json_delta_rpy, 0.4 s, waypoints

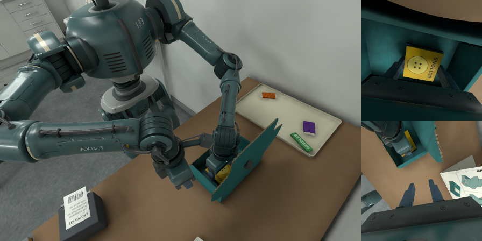R 516 -121 996, 8 14 -99, 96 -26 4, 36. L 513 41 808, 0 0 -100, -1 -100 0, 81. Base. Camera 703 -227 1459, -56 37 -74, 64 76 -11

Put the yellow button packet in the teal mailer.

{"right": {"position": {"x": -0.4, "y": -0.2, "z": 0.1}, "rotation": {"roll": 0.0, "pitch": -0.2, "yaw": -0.3}}, "left": {"rotation": {"roll": 0.0, "pitch": 0.0, "yaw": 0.1}, "grip": 0.83}, "base": {"forward": -0.5, "left": -0.2, "turn_left": 0.0}}
